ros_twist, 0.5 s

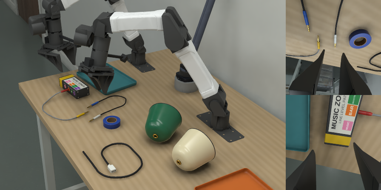R 411 -252 87, -2 7 -100, 88 48 2, 75. L 381 18 101, 30 11 -95, -19 98 6, 34. Camera 993 1406 926, -43 -76 -49, -87 49 0

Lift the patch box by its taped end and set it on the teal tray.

right_twist: {linear: {x: 0.009, y: 0.005, z: -0.026}, angular: {x: 0.01, y: 0.03, z: -0.66}}
right_gripper: {position: 0.075}
left_twist: {linear: {x: -0.011, y: -0.124, z: -0.085}, angular: {x: 0.06, y: -0.29, z: 0.23}}
left_gripper: {position: 0.034}
